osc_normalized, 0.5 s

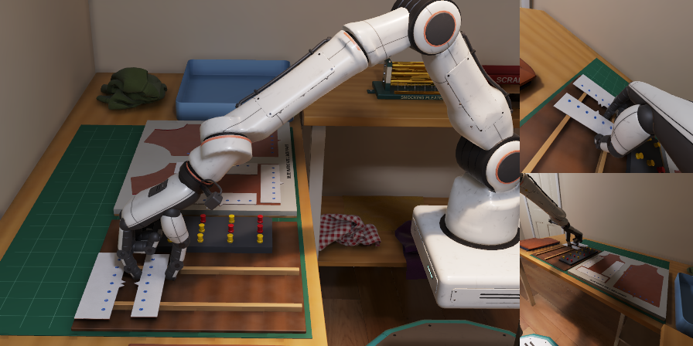R 738 218 29, 2 0 -100, 100 0 2, 24, tips 22 34 177, 22 96 178, 9 62 104, -14 57 92, -30 56 83. Base. Camera 547 1293 785, -1 -89 -46, -100 0 1

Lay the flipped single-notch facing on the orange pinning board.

[-0.011, -0.039, 0.194, -0.002, 0.002, -0.042, 0.88, 0.005, 0.018, -0.002, 0.000, -0.010, -0.003, 0.001, 0.000, -0.040, 0.001, 0.005, -0.037, 0.002, 0.010, -0.029, 0.000, 0.000, 0.000]
